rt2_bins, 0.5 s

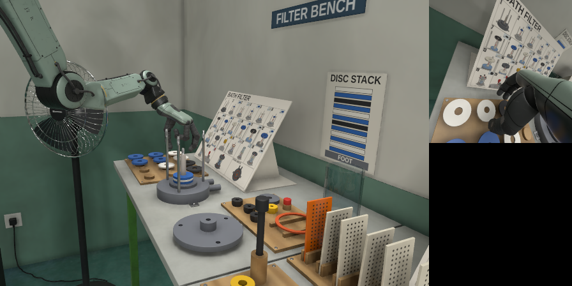R 380 500 64, 0 -1 -100, 100 -1 0, 62, tips 20 16 149, 31 96 150, 8 97 150, -13 48 80. Base. Camera 657 -651 353, -13 97 -23, 99 13 1

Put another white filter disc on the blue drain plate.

0 126 138 122 127 128 128 117 128 128 128 128 128 128 128 128 128 128 128 128 128 128 128
